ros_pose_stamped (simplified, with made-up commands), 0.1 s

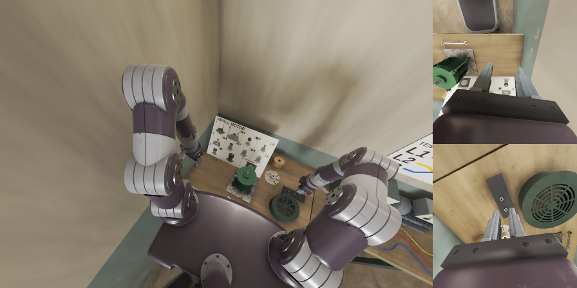R 426 -326 112, 0 1 -100, -96 28 0, 20. L 284 262 299, 0 0 -100, 28 96 0, 50. Base. Camera 9 26 948, 52 22 -83, 38 -92 0
right_pose: {position: {x: 0.4264, y: -0.3256, z: 0.1122}, orientation: {x: -0.601, y: 0.800, z: 0.002, w: 0.003}}
right_gripper: {position: 0.0205}
left_pose: {position: {x: 0.2840, y: 0.2623, z: 0.2986}, orientation: {x: -0.139, y: -0.990, z: 0.000, w: 0.002}}
left_gripper: {position: 0.0504}
base: {forward: 0.0000, left: 0.0000, turn_left: 0.000}

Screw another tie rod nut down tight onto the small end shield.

right_pose: {position: {x: 0.4265, y: -0.3388, z: 0.0914}, orientation: {x: -0.658, y: 0.753, z: -0.001, w: 0.001}}
left_pose: {position: {x: 0.2841, y: 0.2625, z: 0.2985}, orientation: {x: -0.139, y: -0.990, z: 0.000, w: 0.002}}
base: {forward: -0.0002, left: -0.0001, turn_left: 0.000}
